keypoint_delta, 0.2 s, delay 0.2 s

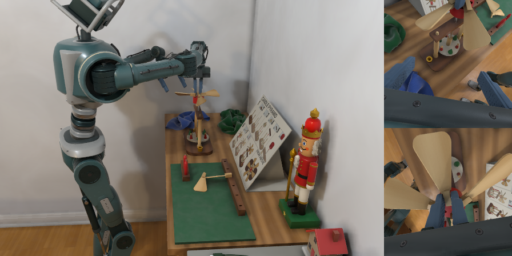R 35 507 1595, 1 99 -10, 100 0 9, 13. L -77 515 1698, 46 74 -49, -73 0 -68, 110. Base. Camera 773, 0 40 92, 100 -1 0

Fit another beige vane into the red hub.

R503477502498501499498501498 L500500500 B500500500
